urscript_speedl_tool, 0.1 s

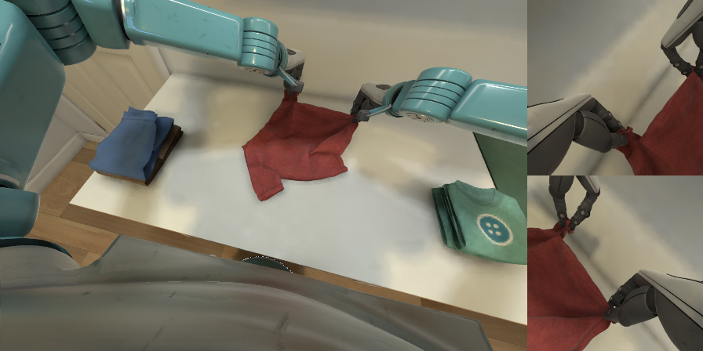R 263 365 385, 1 98 18, 3 -18 98, 0, tips 16 40 125, 21 51 126, 4 48 126. L 81 329 459, 13 97 22, -51 25 -82, 0, tips 16 -38 125, 22 -51 126, 8 -49 126. Base. Head 12 62. Camera 452, 0 88 47, 100 0 0

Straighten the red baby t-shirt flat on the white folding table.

speedl(in_tool([-0.044, 0.013, 0.053, 0.13, -0.03, -0.01]), a=5) # right
rq_move(255) # right
set_thumb([0.000, 0.000, 0.000]) # right
set_index([0.000, 0.000, 0.000]) # right
set_middle([0.000, 0.000, 0.000]) # right
speedl(in_tool([0.035, -0.031, 0.071, -0.15, 0.06, -0.02]), a=5) # left
rq_move(254) # left
set_thumb([0.000, 0.000, 0.000]) # left
set_index([0.000, 0.000, 0.000]) # left
set_middle([0.000, 0.000, 0.000]) # left
set_base([0.000, 0.000, 0.00])
set_head([0.00, 0.00])
